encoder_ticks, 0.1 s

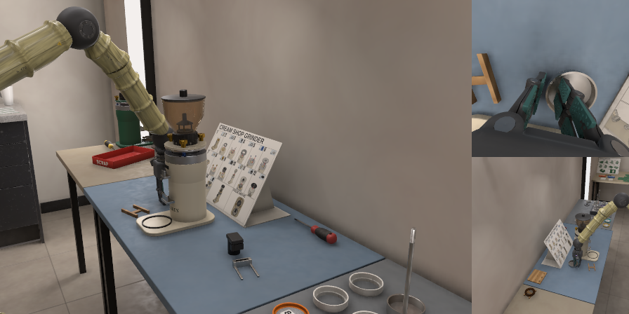R joints 122 -13 15 86 -10 -35 117, 789 42 23, 0 0 -100, 100 1 0, 27. Torso joints 605. Base. Camera 340 -1403 594, 44 86 -27, 89 -46 -1
3434,1895,2217,3032,1934,1648,3375,27,605,0,0,2048

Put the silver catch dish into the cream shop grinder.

3437,1895,2217,3037,1933,1656,3376,0,605,0,0,2048
